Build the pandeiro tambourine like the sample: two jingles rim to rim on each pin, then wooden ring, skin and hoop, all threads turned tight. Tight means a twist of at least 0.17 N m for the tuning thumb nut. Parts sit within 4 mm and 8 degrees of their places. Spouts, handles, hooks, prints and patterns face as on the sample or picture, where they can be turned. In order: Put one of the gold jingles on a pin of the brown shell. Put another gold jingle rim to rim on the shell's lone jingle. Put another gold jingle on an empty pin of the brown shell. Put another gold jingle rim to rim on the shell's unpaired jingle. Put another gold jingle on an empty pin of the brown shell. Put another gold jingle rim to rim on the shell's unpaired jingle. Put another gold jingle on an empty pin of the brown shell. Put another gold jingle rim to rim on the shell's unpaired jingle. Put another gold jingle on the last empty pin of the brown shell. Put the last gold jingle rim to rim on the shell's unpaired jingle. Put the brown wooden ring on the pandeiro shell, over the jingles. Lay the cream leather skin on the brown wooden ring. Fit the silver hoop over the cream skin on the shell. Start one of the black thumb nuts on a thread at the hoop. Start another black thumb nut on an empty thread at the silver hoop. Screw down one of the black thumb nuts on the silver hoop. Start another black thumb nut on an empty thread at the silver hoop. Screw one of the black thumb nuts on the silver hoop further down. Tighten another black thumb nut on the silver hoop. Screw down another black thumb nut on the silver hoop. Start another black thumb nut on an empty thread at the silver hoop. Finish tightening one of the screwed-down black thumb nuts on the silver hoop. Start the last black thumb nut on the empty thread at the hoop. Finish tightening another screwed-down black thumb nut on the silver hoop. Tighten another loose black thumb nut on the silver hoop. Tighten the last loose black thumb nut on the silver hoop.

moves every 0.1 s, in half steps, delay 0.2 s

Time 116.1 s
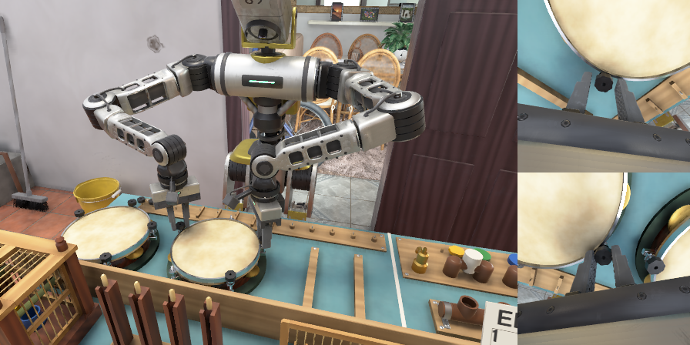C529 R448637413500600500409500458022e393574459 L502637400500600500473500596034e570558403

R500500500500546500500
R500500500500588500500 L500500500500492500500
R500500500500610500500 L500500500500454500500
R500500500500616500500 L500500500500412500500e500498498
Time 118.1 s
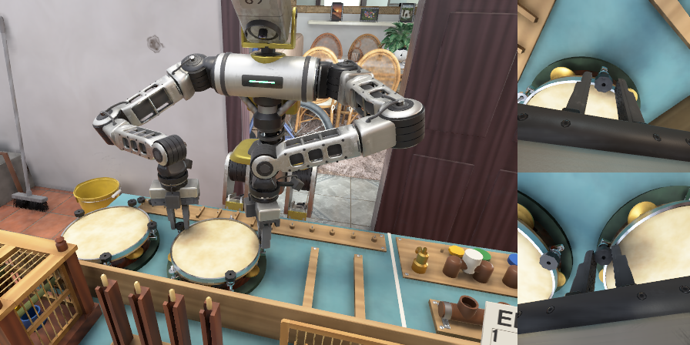C529 R448637413500600500600500497022e396587462 L502637400500600500531500405034e571562403

R500500500500616500500 L500500500500386500500
R500500500500616500500 L500500500500384500500
R500500500500616500500 L500500500500384500500
R500500500500616500500 L500500500500384500500e504506501
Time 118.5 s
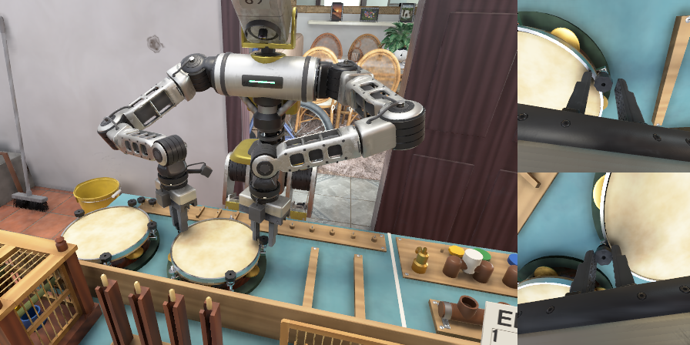C529 R448637413500600500563500423022e397591463 L502637400500600500591500459034e572563403

R500500500500616500500 L500500500500384500500
R500500500500608500500 L500500500500384500500
R500500500500568500500 L500500500500384500500e504504501
R500500500500526500500 L500500500500392500500
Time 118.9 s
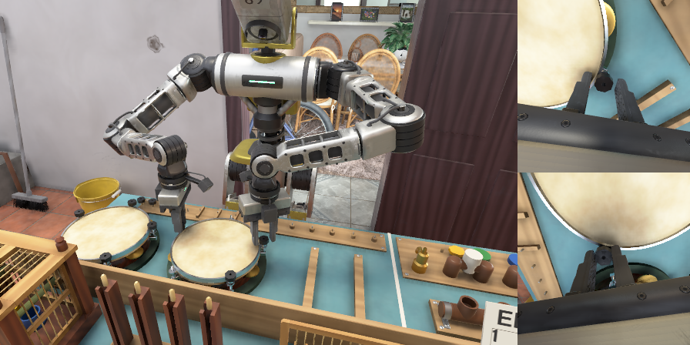C529 R448637413500600500485500401022e400596465 L502637400500600500591500541034e572564404

L500500500500432500500
L500502500500474500500
L500500500
hold
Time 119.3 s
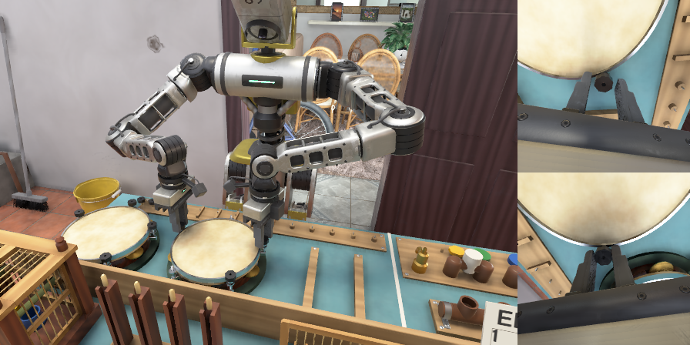C529 R448637413500600500465500406022e401598465 L502637400500600500550500587034e572566404

L500500500500500500467
L500500500
hold
hold
R500500500500500500511
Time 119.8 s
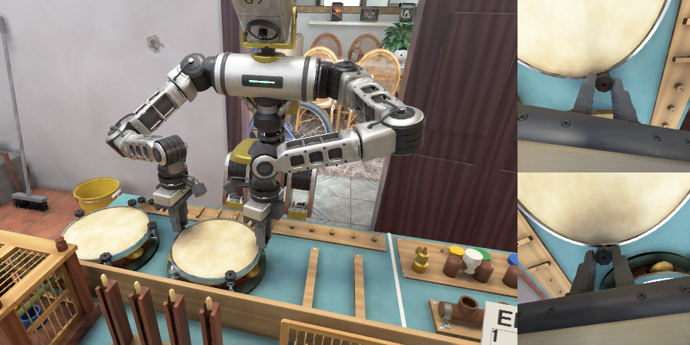C529 R448637413500600500465500406022e401598465 L502637400500600500549500587023e572566404

hold
hold
hold
L500500500500508500500
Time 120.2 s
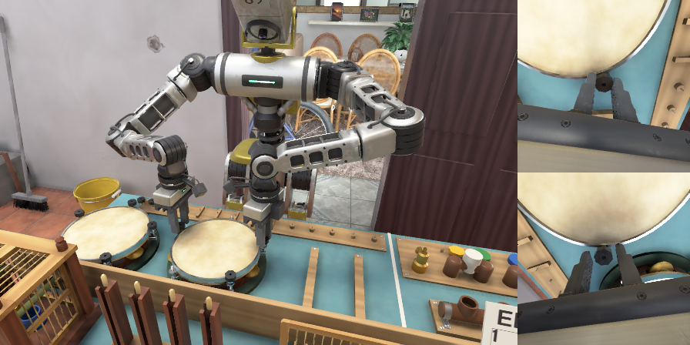C529 R448637413500600500465500406033e401598465 L502637400500600500549500587023e572566404

L500500500500548500500
R500500500500492500500 L500500500500590500500
R500500500500452500500 L500500500500610500500
R500500500500410500500 L500500500500614500500
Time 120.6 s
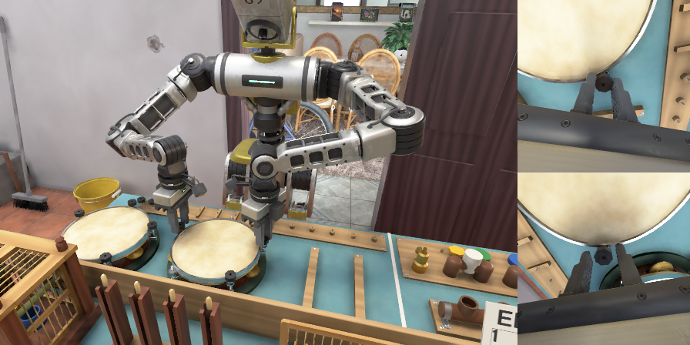C529 R448637413500600500465500406033e401598465 L502637400500600500568500573023e572566404

R500500500500388500500 L500500500500616500500e498488499
R500500500500384500500 L500500500500616500500
R500500500500382500500 L500500500500616500500
R500500500502382500500 L500500500500616500500
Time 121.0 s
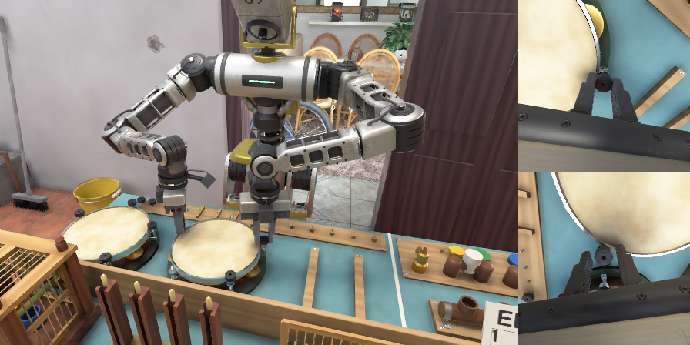C529 R448637413500600500529500404033e399594464 L502637400500600500600500499023e572564404

R500498500500384500500 L500500500500616500500
R500498500500384498500 L500500500500616500500e498486499
R500500500500382498500 L500500500500616500500
R500500500500382500500 L500500500500616500500
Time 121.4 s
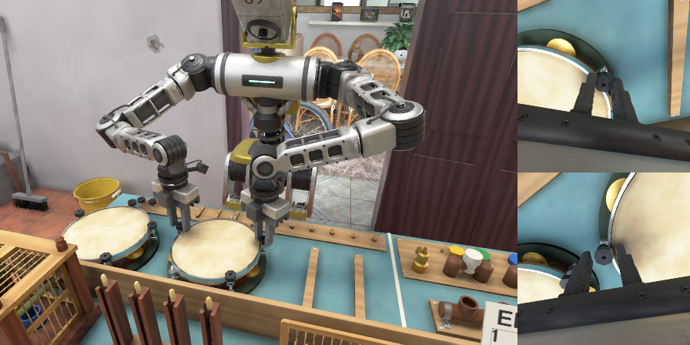C529 R448637413500600500591500459033e397590463 L502637400500600500566500424023e572563404

R500500500500382500500 L500500500500616500500
R500500500500384500500 L500500500500616500500
R500500500500384500500 L502500500500616500500
R500500500500382500500 L502500500500616500500
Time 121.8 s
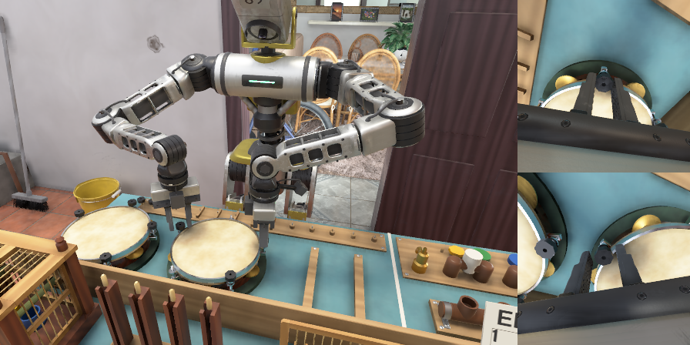C529 R448637413500600500591500542033e395586462 L502637400500600500487500401023e571561403

R500500500500382500500 L500500500500616500500e496490499
R500500500500384500500 L500500500500616500500
R500500500500384500500 L500500500500616500500
R500500500500382500500 L500500500500616500500
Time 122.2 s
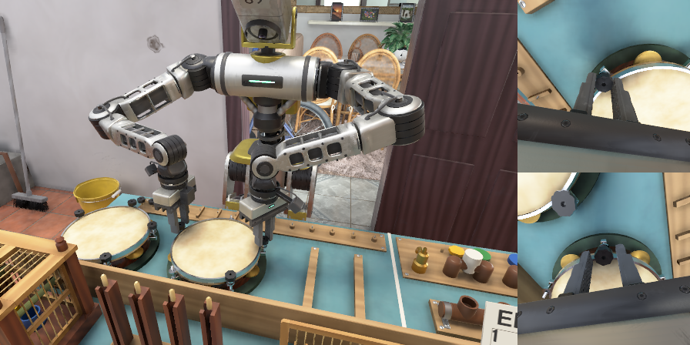C529 R448637413500600500527500596033e394582461 L502637400500600500417500444023e571560403

R500500500500382500500 L500500500500616500500
R500500500502382500500 L500500500500616500500e498490499
R500500500502384500500 L500500500500616500500
R500500500500392500500 L500500500500616500500
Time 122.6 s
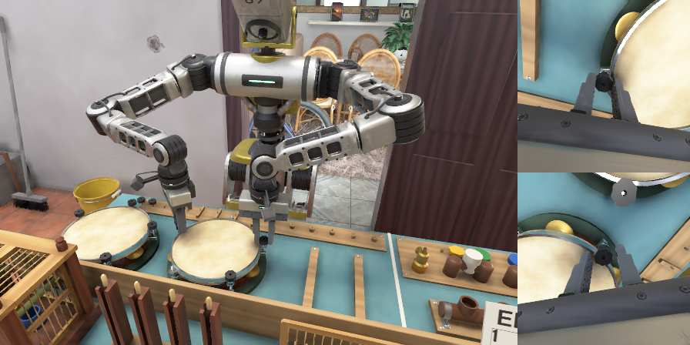C529 R448637413500600500445500584033e394579460 L502637400500600500403500525023e570559403

R500498500500430498500 L500500500500616500500
R500500500500472500500 L500500500500608500500
L500500500500570500500
hold
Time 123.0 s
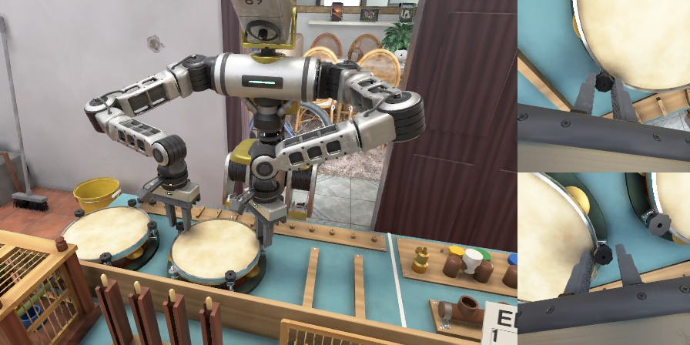C529 R448637413500600500407500536033e393577460 L502637400500600500454500589023e570558403

hold
hold
R500500500500500500467 L500500500500500500514
hold
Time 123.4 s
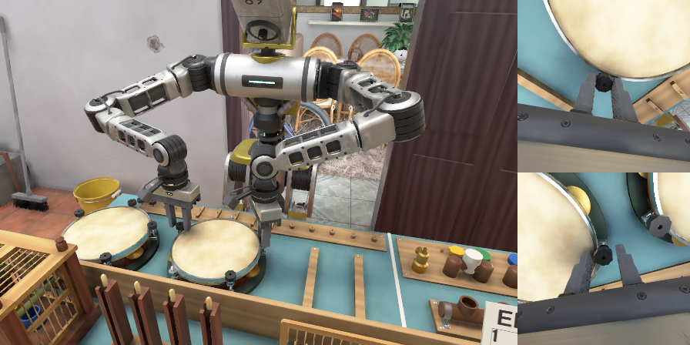C529 R448637413500600500406500535033e393577460 L502637400500600500473500596023e570558403

hold
hold
R500500500500526500500 L500492500
R500500500500572500500 L500480500
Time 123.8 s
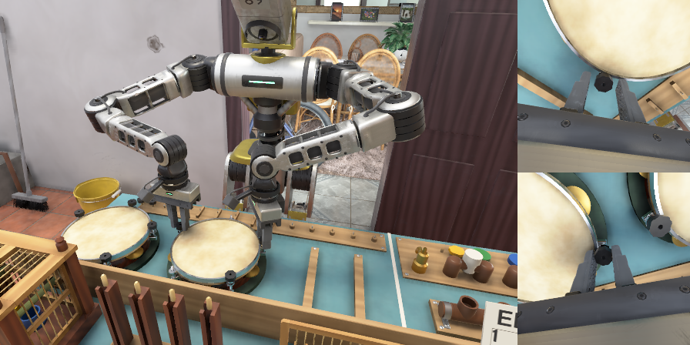C529 R448637413500600500406500535022e393577459 L502637400500600500474500596037e570558403

R500500500500606500500 L499474496500476500500
R500500500500616500500 L496476493500432500500e498480500
R500500500500616500500e501508504 L493480487500400500500
R500500500500616500500 L487484483500386500500
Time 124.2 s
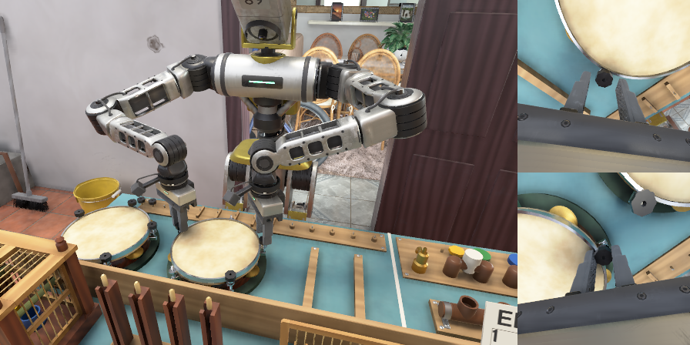C529 R448637413500600500439500579022e394578460 L502634399500600500461500592037e571556403

R500500500500618500500 L486488479500382500500
R500500500500618500500 L486494479500380500500
R500500500500618500500 L486496479500380500500
R500500500500618500500 L486498479500380500500
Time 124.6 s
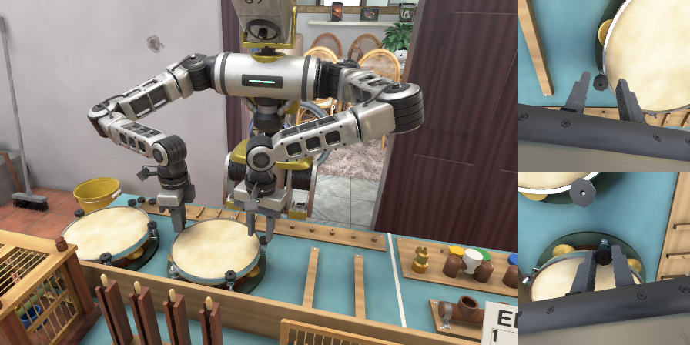C529 R448637413500600500519500598022e394581461 L500630396500600500406500534037e568554403

R500500500500618500500 L486500477500382500500
R500500500500618500500 L486500477498382500500
R500500500500618500500 L486500477498380500500
R500500500500618500500 L486500477500380500500e479494499
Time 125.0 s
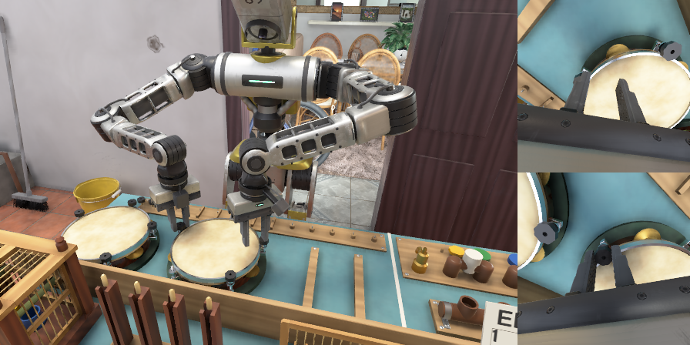C529 R448637413500600500587500549022e395584462 L497630391500600500414500449037e565555403

R500500500500618500500 L486500477500382500500e479496499
R500500500500616500500 L486498477498382500500e479498499
R500500500500616500500 L486500479498380500500e484498500
R500500500500618500500 L486500479500380500500
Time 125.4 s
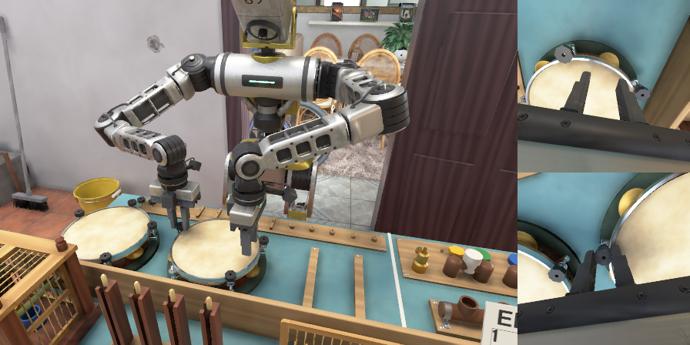C529 R448637413500600500594500466022e396588463 L494630386500600500483500401037e561554402

R500500500500618500500 L486500477500382502500
R500500500500618500500 L486500477500382500500
R500500500500618500500 L486500477500380500500
R500500500502618500500 L484500479498380500500
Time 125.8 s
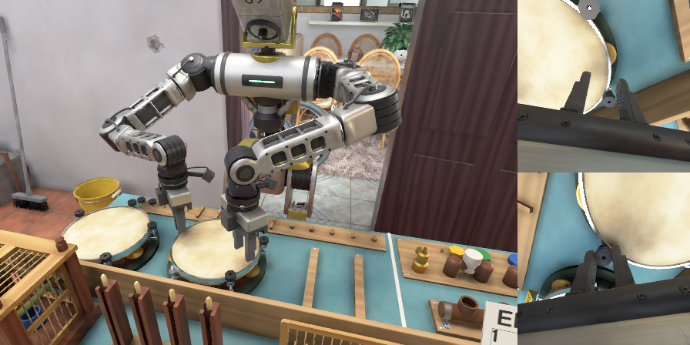C529 R448637413500600500536500407022e398593464 L491630381500600500565500424037e557555402

R500500500502592500500 L486500477498380500500
R500500500500546500500 L486500477500382500500
L486502477500382500500e472496503
L486502479500382500500
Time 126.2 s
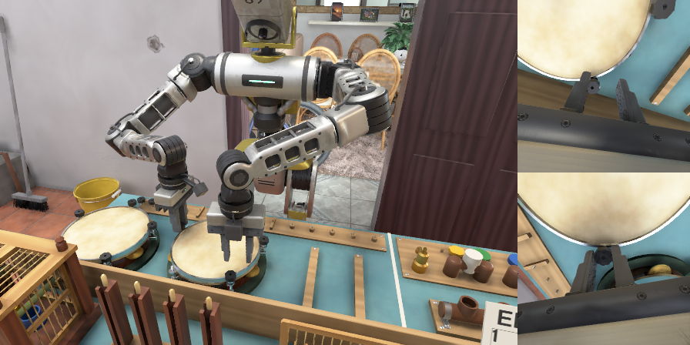C529 R448637413500600500465500406022e400597465 L488630376500600500600500501037e553555402

L486500479500396500500
L489506482500422500500
L493508489500454500500
L497504495500480500500
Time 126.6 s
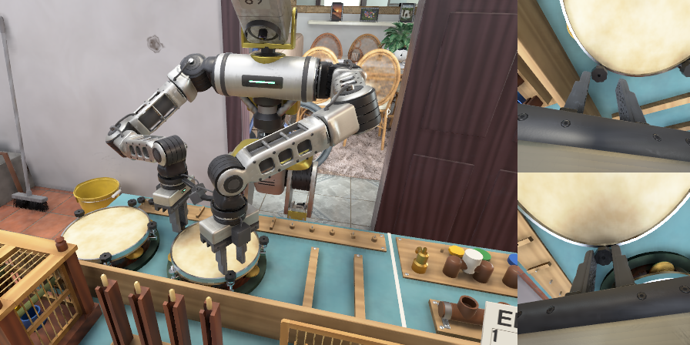C529 R448637413500600500464500407022e401598465 L485630372500600500570500572037e547555403

hold
L500500500
hold
R500500500500500500511 L500504500
L500510500
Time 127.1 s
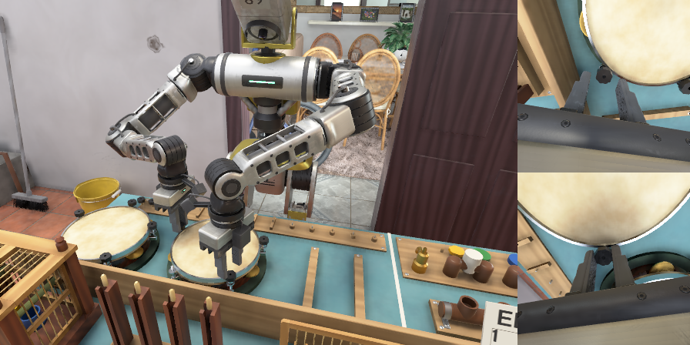C529 R448637413500600500464500407022e401598465 L484631371500600500559500581037e545556403

L500518500
L500522500
R500500500500474500500 L500522500
R500500500500430500500 L502516500
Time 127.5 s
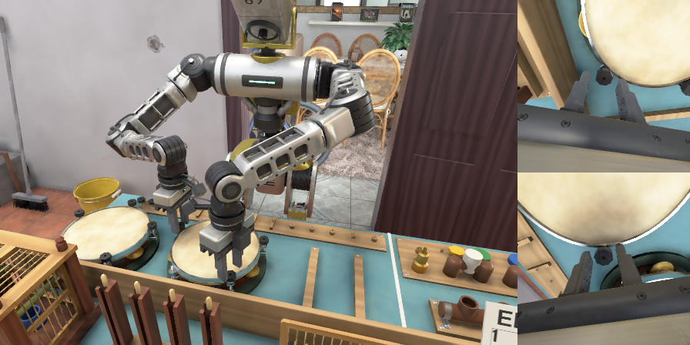C529 R448637413500600500464500407033e401598465 L484633370500600500559500581037e545557403

R500500500500396500500 L502510500
R500500500500384500500
R500500500500384500500 L500502500500500500464
R500500500500384500500
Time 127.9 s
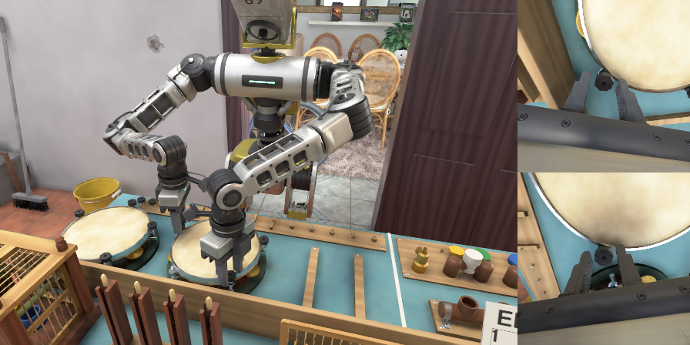C529 R448637413500600500507500400033e399595464 L485637370500600500559500581037e544559403

R500498500500382500500
R500500500500382500500
R500500500500382500500 L498500500500528500500
R500500500500384500500 L498500500500574500500
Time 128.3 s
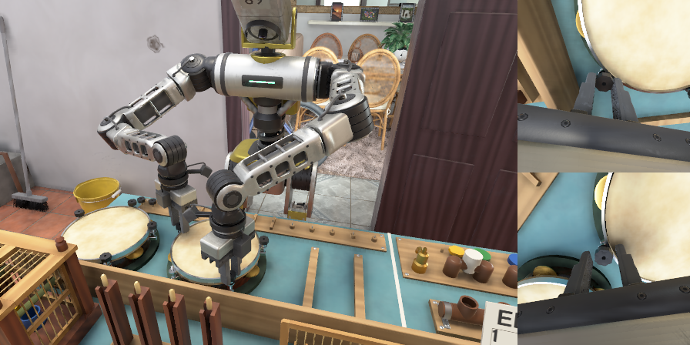C529 R448637413500600500580500440033e397590463 L485637370500600500559500581023e544559403

R500500500500384500500 L500500500500610500500
R500500500500382500500 L500500502500622500500
R500500500500382500500 L500500502500622500500
R500498500501382498500 L500500502500622500500
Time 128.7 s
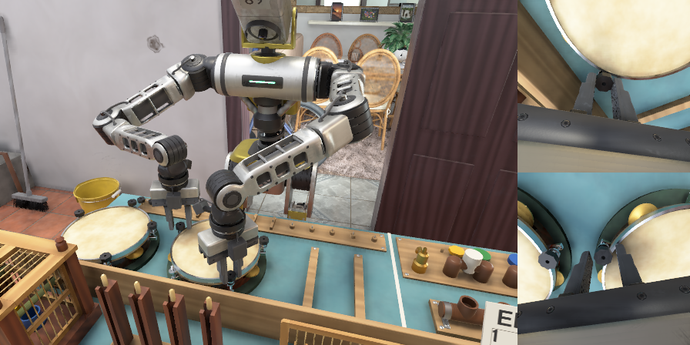C529 R448637413500600500598500521033e395586462 L484637370500600500589500546023e545560403

R500498500502384500500 L500500502500624500500
R500500500500384500500 L500500502500624500500
R500500500500382500500 L502500501500624500500
R500500502500382500500 L502500501500622500500
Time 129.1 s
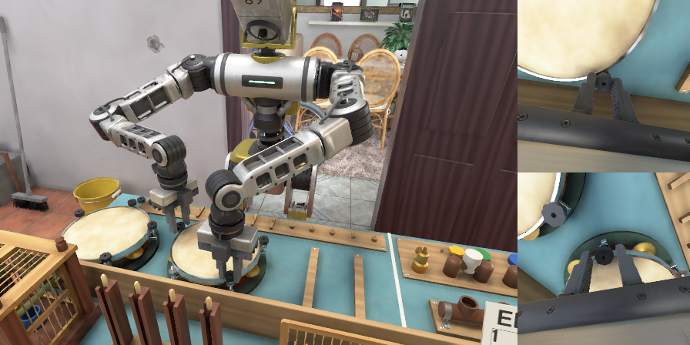C529 R448637413500600500548500588033e395583461 L484637370500600500592500460023e545562403

R500500500500384498500 L502500501500622500500
R500500500500384498500 L504500501500624500500
R500500500500382500500 L504500499500624500500
R500500502500382500500 L504500499500622500500e502496500
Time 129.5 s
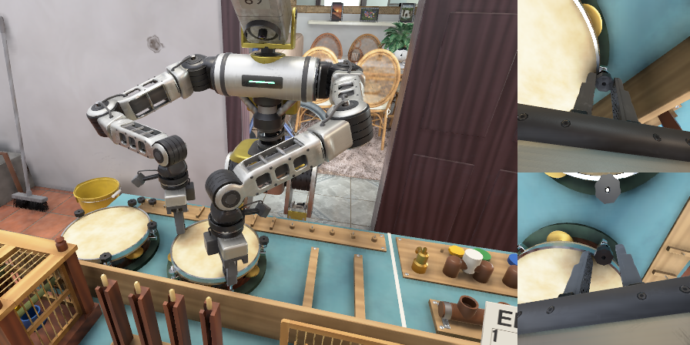C529 R448637413500600500465500594033e394580460 L484637371500600500526500403023e545563403

R502498500500408500500 L504500499500622498500
R500500500500454500500 L504500499500624498500
L503500497500624498500
R500500500 L503500497500622498500
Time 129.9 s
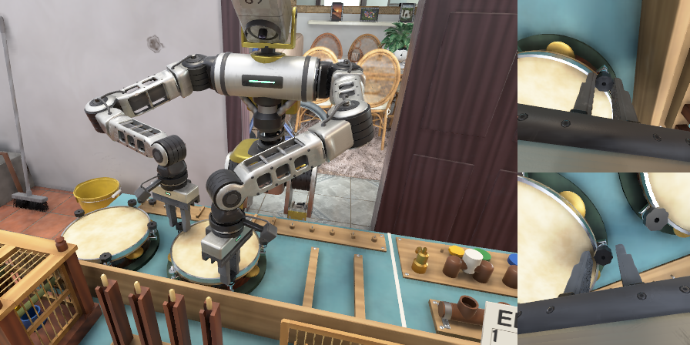C529 R448637413500600500409500541033e393577460 L484637371500600500440500420023e546563403

L503500497500622500500
L501500498500622500500
L501500496500624500500
L501500496498624500500
